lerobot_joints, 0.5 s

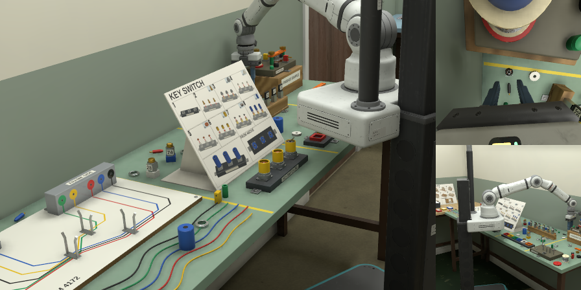R joints 5 67 60 0 54 48, 759 -55 80, -1 0 -100, -79 -61 0, 37. Torso joints 598. Base. Camera -1121 1277 683, 79 -50 -35, -55 -83 -6
{"j1.pos": 4.5, "j2.pos": 66.7, "j3.pos": 59.6, "j4.pos": 0.2, "j5.pos": 54.2, "j6.pos": 47.5, "grip.pos": 33, "t1.pos": 598.1, "forward.pos": 0.0, "left.pos": 0.0, "turn_left.pos": 0.0}

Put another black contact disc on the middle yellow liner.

{"j1.pos": 4.6, "j2.pos": 71.2, "j3.pos": 57.8, "j4.pos": 0.2, "j5.pos": 51.3, "j6.pos": 47.9, "grip.pos": 33, "t1.pos": 598.1, "forward.pos": 0.0, "left.pos": 0.0, "turn_left.pos": 0.0}
